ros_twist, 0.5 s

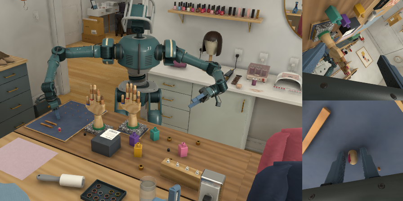R 382 -512 26, -7 15 -99, -91 -42 0, 29. L 546 304 212, 37 -85 -38, 72 0 70, 100. Base. Camera 2016 -13 960, -89 5 -45, 4 100 3

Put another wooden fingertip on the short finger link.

right_twist: {linear: {x: 0.000, y: 0.000, z: 0.000}, angular: {x: 0.00, y: 0.00, z: 0.00}}
right_gripper: {position: 0.000}
left_twist: {linear: {x: 0.000, y: 0.000, z: 0.000}, angular: {x: 0.00, y: 0.00, z: 0.00}}
left_gripper: {position: 0.100}
cmd_vel: {linear: {x: 0.000, y: 0.000}, angular: {z: 0.000}}
